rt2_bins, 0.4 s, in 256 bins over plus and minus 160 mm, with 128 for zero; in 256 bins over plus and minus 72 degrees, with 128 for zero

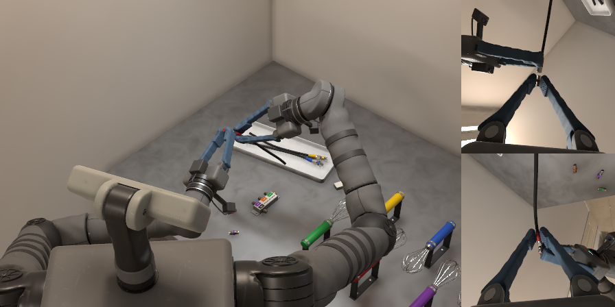R 649 -190 252, 24 79 -57, -88 -7 -47, 9. L 620 -152 276, 92 -36 15, 39 79 -47, 8. Camera -781 -170 1515, 73 0 -68, -3 -100 -4

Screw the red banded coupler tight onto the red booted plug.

0 128 128 128 128 128 128 255 128 128 128 128 128 128 255
